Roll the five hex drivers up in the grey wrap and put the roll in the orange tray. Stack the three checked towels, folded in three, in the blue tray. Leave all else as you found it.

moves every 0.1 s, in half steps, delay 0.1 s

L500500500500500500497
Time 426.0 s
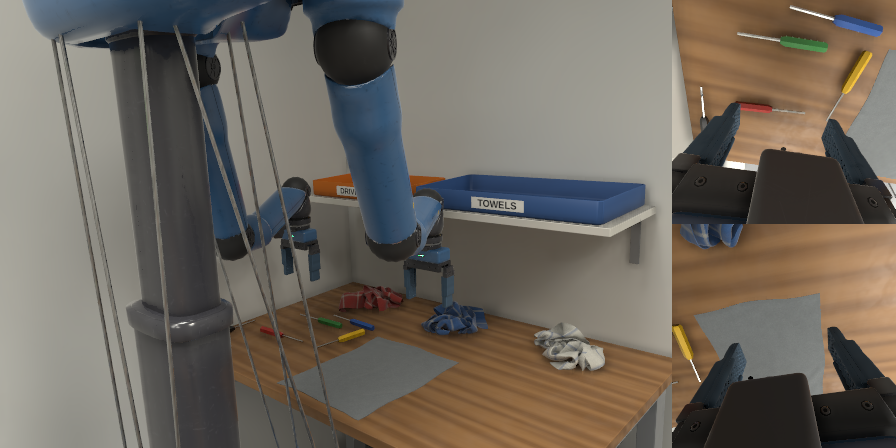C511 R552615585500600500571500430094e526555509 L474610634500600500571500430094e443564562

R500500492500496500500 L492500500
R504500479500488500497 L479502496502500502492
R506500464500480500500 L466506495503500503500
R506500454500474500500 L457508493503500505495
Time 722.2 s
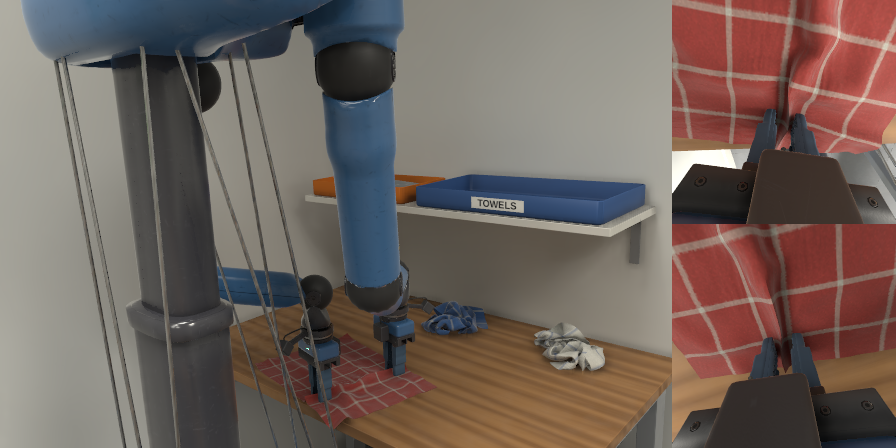C511 R529649566500600501448499585019e516571490 L488649541500600500552500415020e410571543

hold
R500502500500500500495 L498504500500500500495
hold
L498504500500500502497
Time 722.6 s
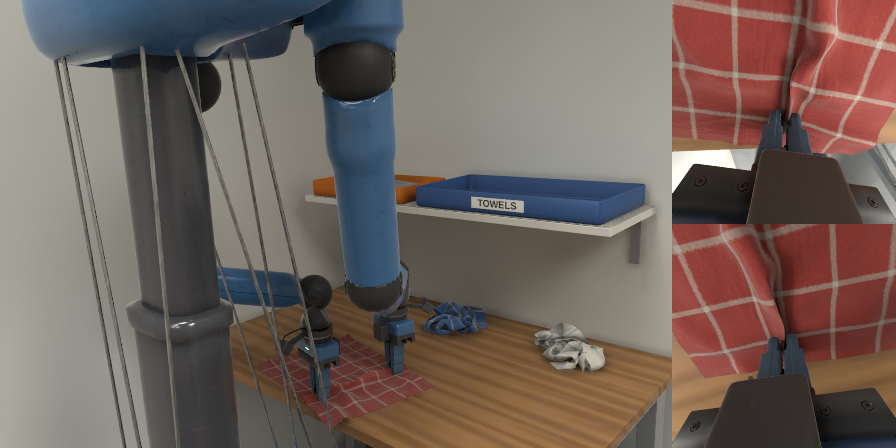C511 R529649566500600500448499585008e516571490 L488649541501600500552500415009e410571543

R500504498
L498504500500500500505
L498506500
hold
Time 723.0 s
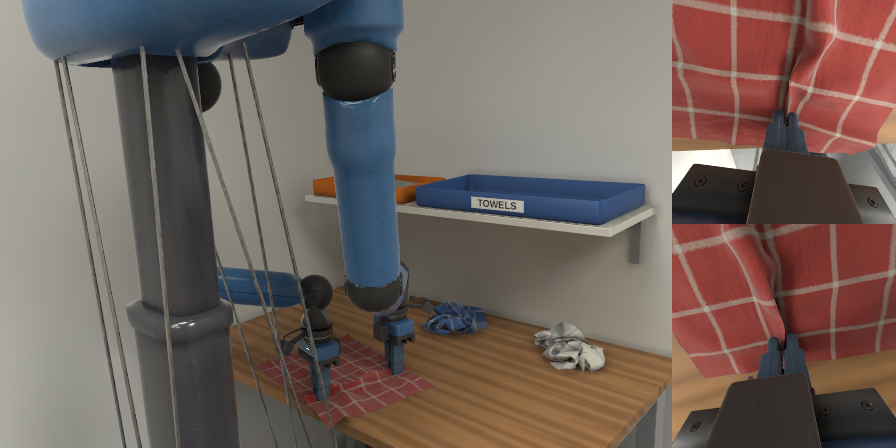C511 R529649566500600501448499585008e516571490 L488649540500600500552500415004e410571543

L498504500
hold
hold
R500506500500500500495 L498506500500500502495
hold
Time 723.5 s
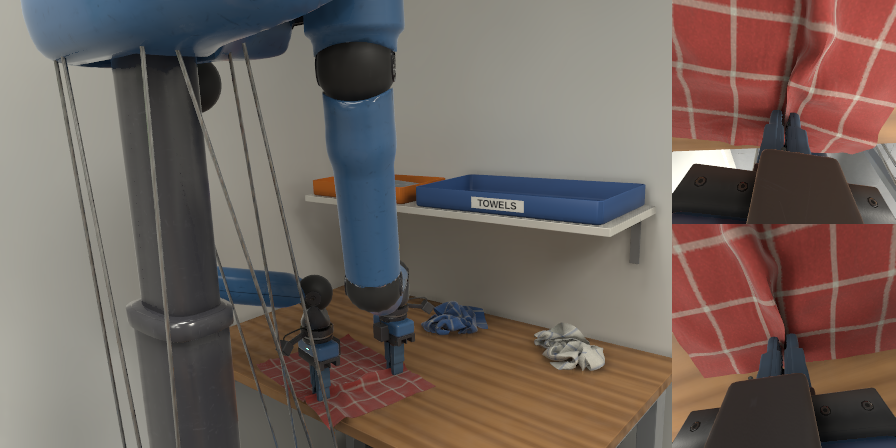C511 R529649566500600501448499585008e516571490 L488649540500600500552500415007e410571543

R500504498 L498504500
hold
hold
hold
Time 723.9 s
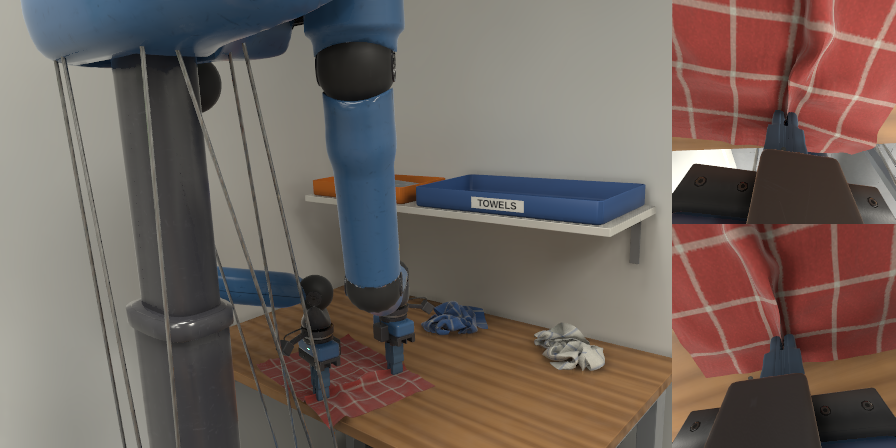C511 R529649566500600501448499585002e516571490 L488649540500600500552500415002e410571543

L498506500
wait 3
R498494502 L497494503
R497480505 L495480505
R499460506500502500500 L496462509500502500500
R502448508500506500500 L497448513500504500500
R508438507502514502500 L496438521504512501500
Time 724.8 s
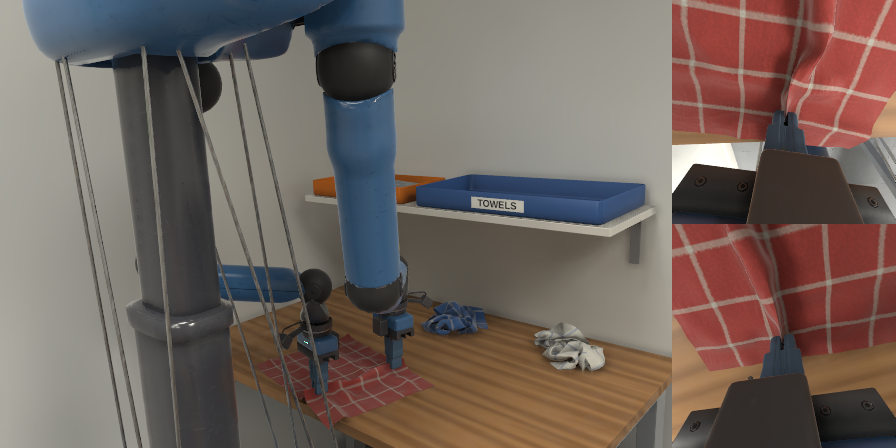C511 R529645567500600501448499586002e516571489 L487645542500600500552500414002e409570543

R515432505507522505500 L497434531509522502500
R523428503509526504500 L501428543511528504500
R531424503511530504500 L507424552511530506500
R535426501511530504500 L514424554511530506500
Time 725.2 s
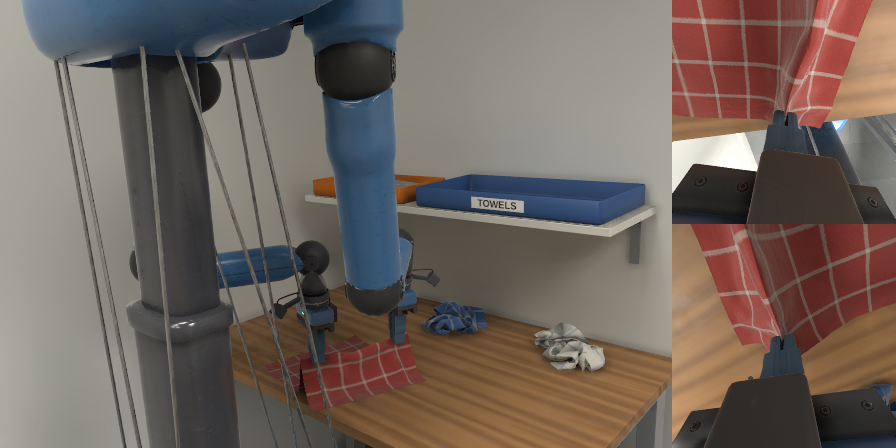C511 R532630568498600506462494592002e516572487 L487630548499600505538505408002e407570541

R538430498511530504500 L522428553513530505500
R538434496511530502500 L529434547513530503500
R537440492511530502500 L536440541513530501500
R539446489510530500500 L541446538512532499500
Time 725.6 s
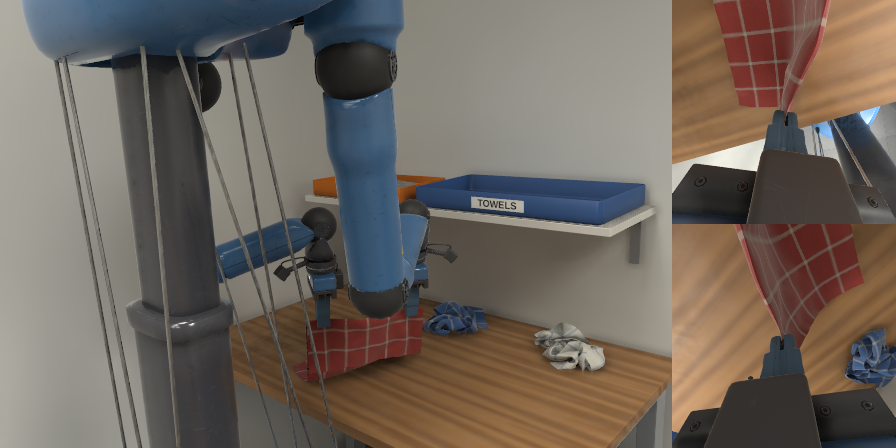C511 R541614568498599515485485598002e517572484 L491614560498599514516514402002e415572539

R542450487512532499500 L544450540512532499500
R546452484512532497500 L547450539512530499500
R546452484510530498500 L551452538512530499500
R546452484510530500500 L551452538512530499500
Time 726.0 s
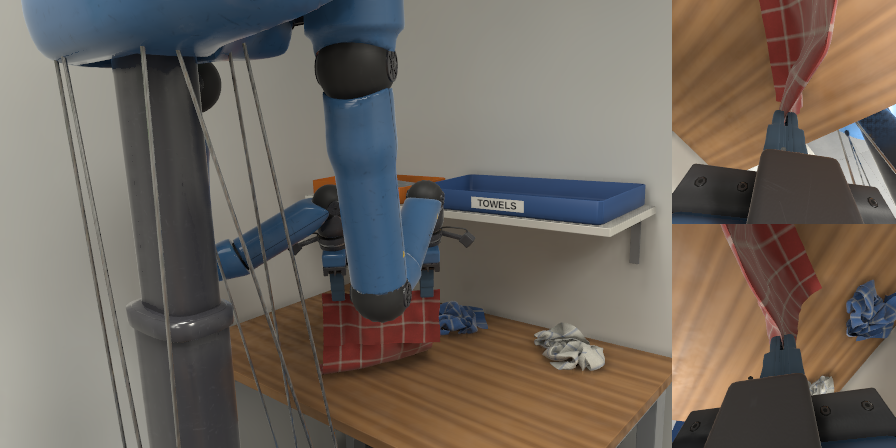C511 R551601564505597525511475596002e518573482 L502601569504597524490524404002e429574541

R547452481512530499500 L553452537512532499500
R545450482512530497500 L553450535512532497500
R545448482510530498500 L552448534512530497500
R543446482511530495500 L556444533513528495500
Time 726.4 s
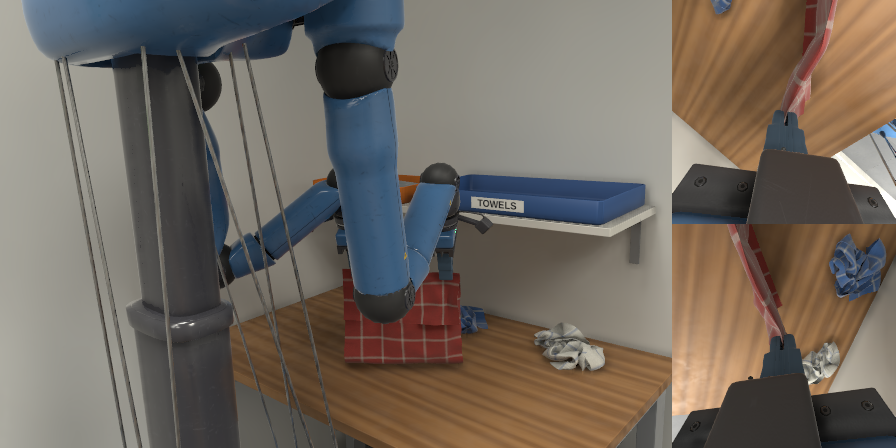C511 R560591561511594531530467590002e519573481 L513591577511595530470531410002e438574543

R543442482513528493500 L562442529513528493500
R545440482512528491500 L565440525512528491500
R545438482512528491500 L568438522514526491500
R545438480512528491500 L572436519514526491500
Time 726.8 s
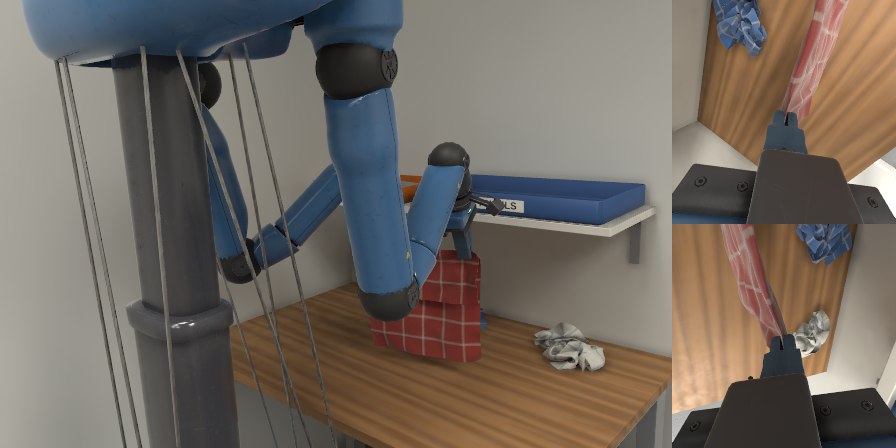C511 R571576556524590536549456576002e522572482 L528577584524590536451543424002e455572547

R541440481512526491500 L573438515512526491500
R533450484509522494500 L560450511509522494500
R524464489505516497500 L543464507507516494500
R513480495503508497500 L521480504505508497500
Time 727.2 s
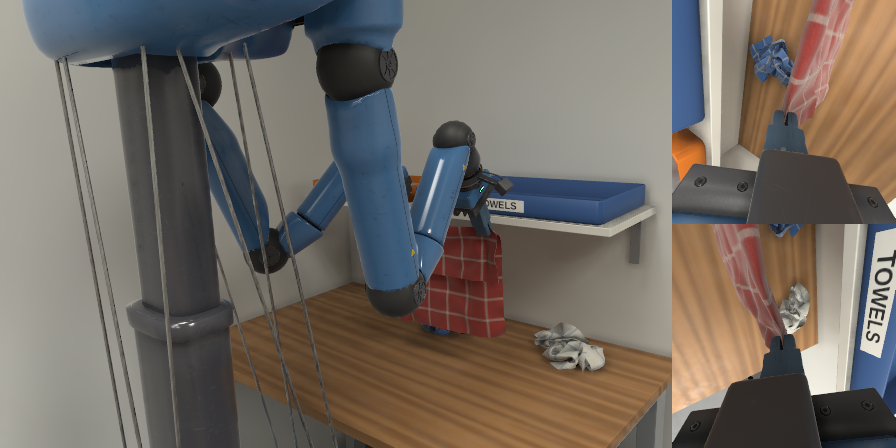C511 R579565552535586538558448563002e525571484 L542565586534586538442551436002e464569550

hold
hold
hold
L500500500
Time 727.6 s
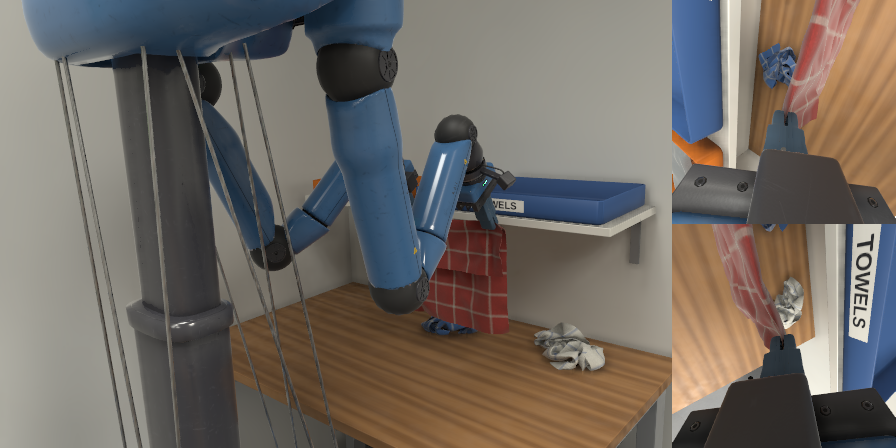C511 R581563552537585538559447560002e526571485 L544563587537585538441553439002e466568550

hold
hold
L500500502
hold
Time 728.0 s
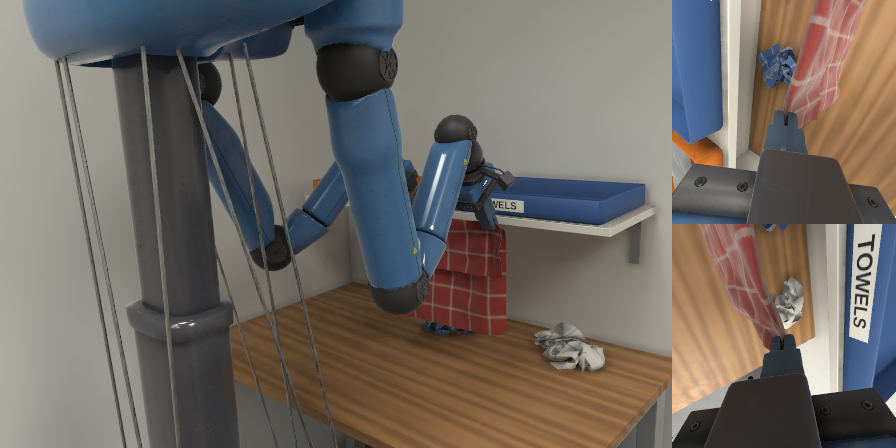C511 R581563552537585538559447560002e526571485 L544563587537585538441553439002e466568550

L500500500
hold
hold
hold
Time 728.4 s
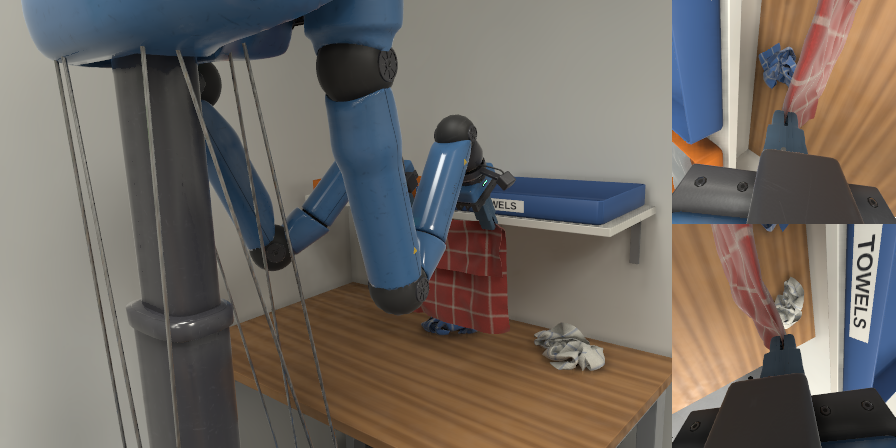C511 R581563552537585538559447560002e526571485 L545563587537585538441553439002e466568550

hold
hold
hold
hold
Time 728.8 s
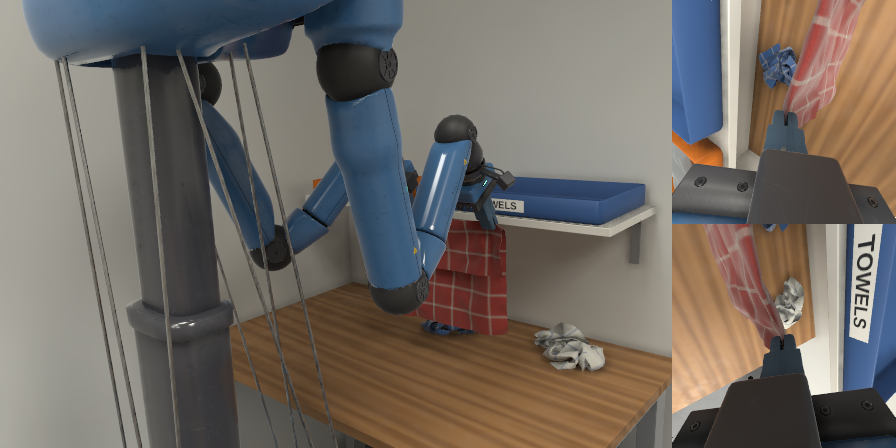C511 R581563552537585538559447560002e526571485 L545563587537585538441553439002e466568550

hold
hold
hold
hold
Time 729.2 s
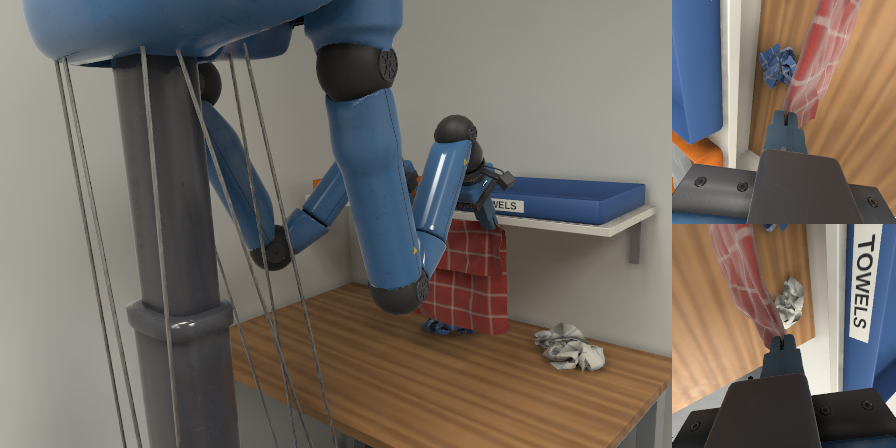C511 R581563552537585538559447560002e526571485 L545563587537585538441553439002e466568550

hold
hold
hold
hold
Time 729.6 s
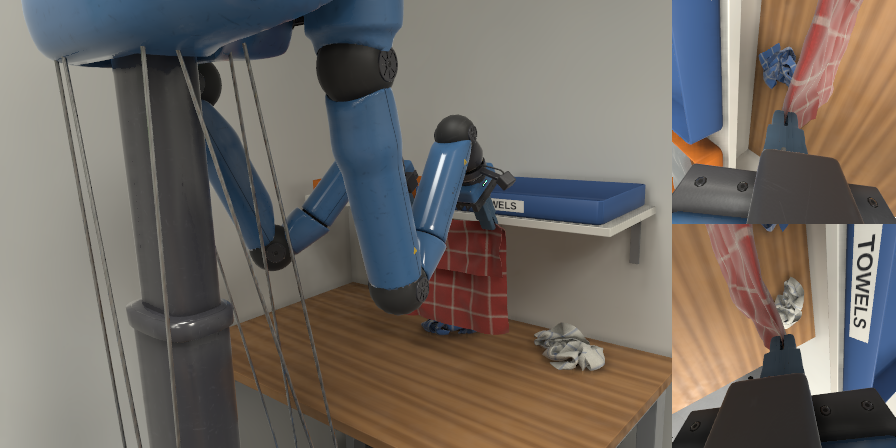C511 R581563552537585538559447560002e526571485 L545563587537585538441553439002e466568550

hold
hold
hold
hold
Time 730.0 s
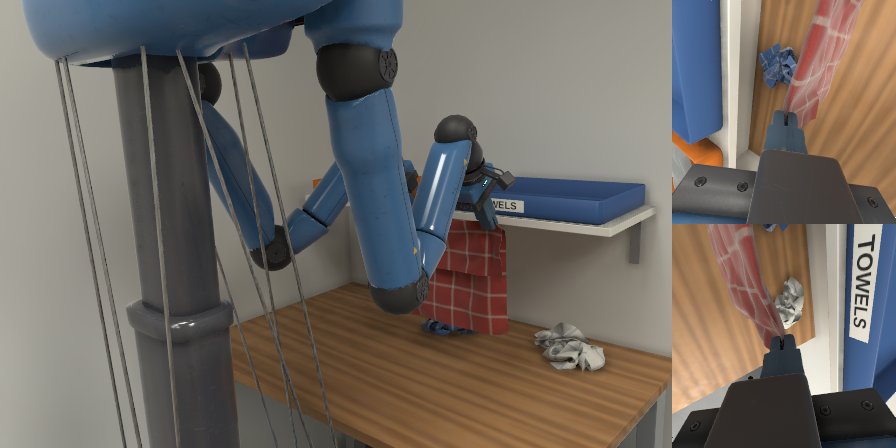C511 R581563552537585538559447560002e526571485 L545563587537585538441553439002e466568550

hold
hold
hold
hold
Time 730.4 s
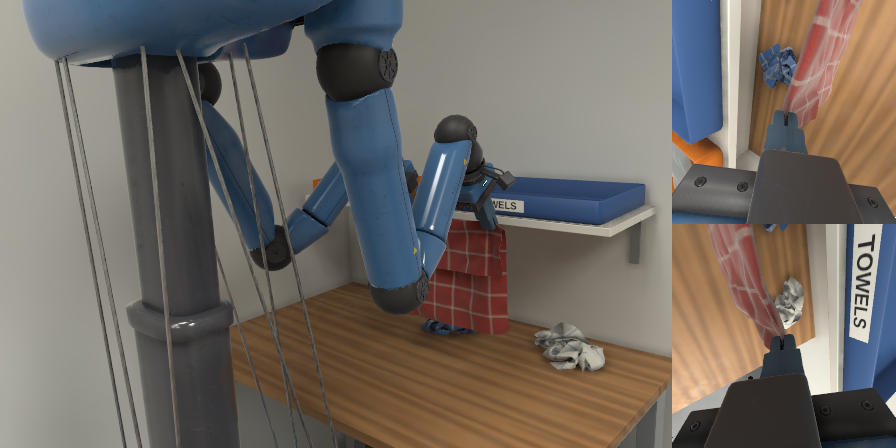C511 R581563552537585538559447560002e526571485 L545563587537585538441553439002e466568550

hold
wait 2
R500494500 L500494498
R500482500e500482500 L500480498e500482500
R500466500e498464498 L500466500e498464500
